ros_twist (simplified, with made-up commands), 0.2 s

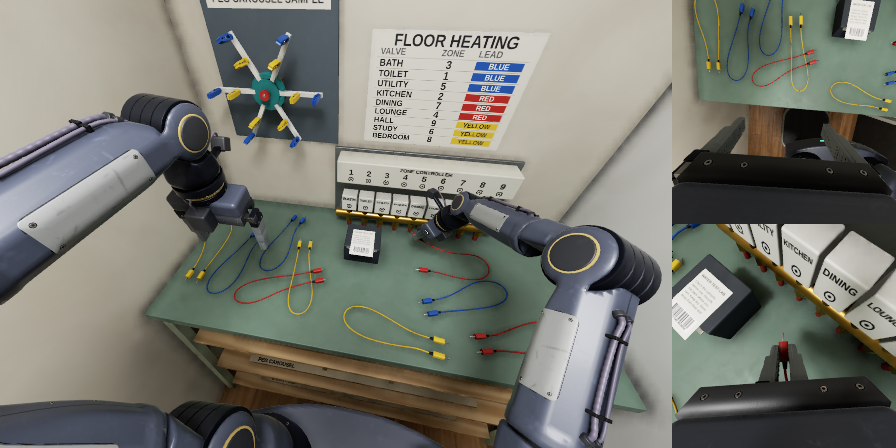R 681 -148 103, 35 36 -87, 72 -69 0, 12. L 344 262 364, 15 0 -99, 0 -100 0, 110. Base. Camera 54 15 709, 72 13 -69, 18 -98 0

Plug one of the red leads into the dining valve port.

right_twist: {linear: {x: -0.010, y: 0.022, z: 0.050}, angular: {x: 0.00, y: 0.01, z: -1.31}}
right_gripper: {position: 0.000}
left_twist: {linear: {x: 0.000, y: 0.000, z: 0.000}, angular: {x: 0.00, y: 0.00, z: 0.00}}
left_gripper: {position: 0.110}
cmd_vel: {linear: {x: 0.000, y: 0.000}, angular: {z: 0.00}}
